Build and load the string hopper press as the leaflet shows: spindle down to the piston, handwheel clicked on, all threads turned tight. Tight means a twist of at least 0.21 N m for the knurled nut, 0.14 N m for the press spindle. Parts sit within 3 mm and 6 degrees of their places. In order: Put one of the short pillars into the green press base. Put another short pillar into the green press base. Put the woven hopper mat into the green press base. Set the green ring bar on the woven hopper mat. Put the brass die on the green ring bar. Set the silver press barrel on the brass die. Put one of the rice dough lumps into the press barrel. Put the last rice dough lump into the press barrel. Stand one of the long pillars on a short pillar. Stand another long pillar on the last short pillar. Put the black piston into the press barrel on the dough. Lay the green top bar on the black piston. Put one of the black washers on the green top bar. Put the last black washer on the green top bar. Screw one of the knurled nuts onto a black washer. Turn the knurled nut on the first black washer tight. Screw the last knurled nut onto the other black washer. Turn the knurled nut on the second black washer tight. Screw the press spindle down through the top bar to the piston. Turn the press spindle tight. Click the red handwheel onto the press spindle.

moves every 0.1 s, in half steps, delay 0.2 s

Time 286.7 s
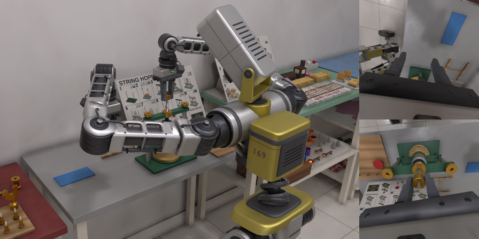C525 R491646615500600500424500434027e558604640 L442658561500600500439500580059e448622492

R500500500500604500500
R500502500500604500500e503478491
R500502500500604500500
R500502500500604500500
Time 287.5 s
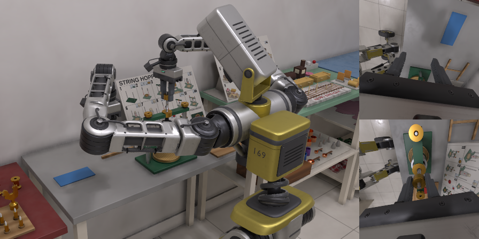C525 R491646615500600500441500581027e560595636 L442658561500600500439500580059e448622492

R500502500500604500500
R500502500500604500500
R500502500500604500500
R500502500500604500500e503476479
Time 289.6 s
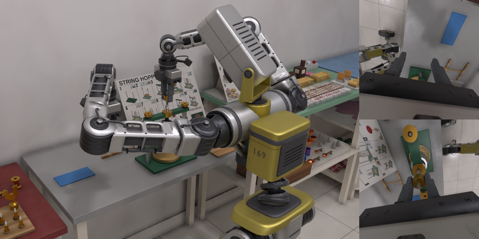C525 R491646615500600500563500422029e562578617 L442658561500600500439500580059e448622492

R498500501500400500500e500516526
R500500500500396500500
R500500500500396500500
R500500500500396500500
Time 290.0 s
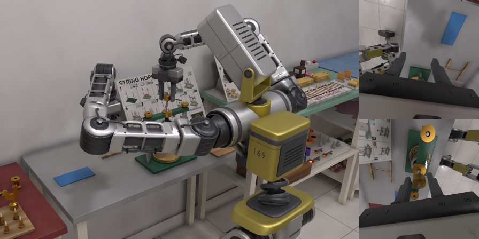C525 R491646616500600500593500462037e562580621 L442658561500600500439500580059e448622492

R500500500500396500500
R500500500500396500500
R500502500500396500500
R500502500500396500500e498518518
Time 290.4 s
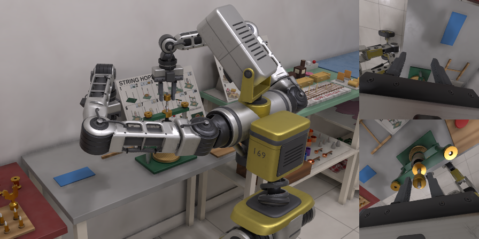C525 R491646615500600500592500539037e562585628 L442658561500600500439500580059e448622492

R500500500500396500500
R500500500500394500500
R500500500500394500500
R500500500500396500500
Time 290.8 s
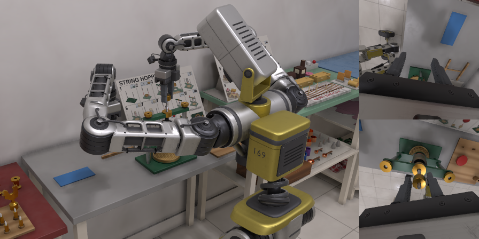C525 R491646615500600500529500596037e561591633 L442658561500600500439500580059e448622492

R500500500500396500500e498518511
R500500500500396500500
R500500500500396500500
R500500500500396500500
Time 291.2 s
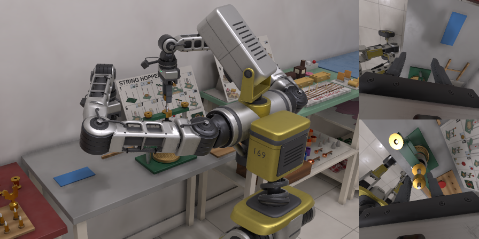C525 R491646615500600500453500588037e560595636 L442658561500600500439500580059e448623492

R500502500500396500500
R500500500500396500500e495516508
R500500500500396500500
R500500500500396500500
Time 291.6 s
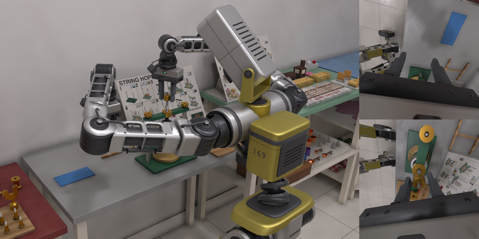C525 R491647615500600500404500529037e559600639 L442658561500600500439500580059e448623492

R500502500500396500500
R500500500500396500500
R500500500502394499500e495510503
R500500500500394500500
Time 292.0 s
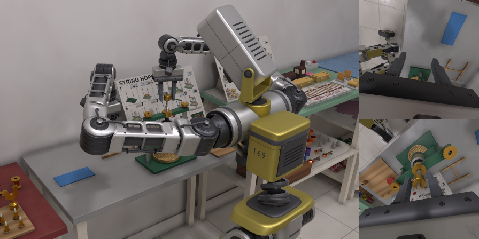C525 R491647615499600500407499462037e559603640 L442658561500600500439500580059e448622492

R500500500500396500500
R500500500500404500500
R500500500500438500500
hold
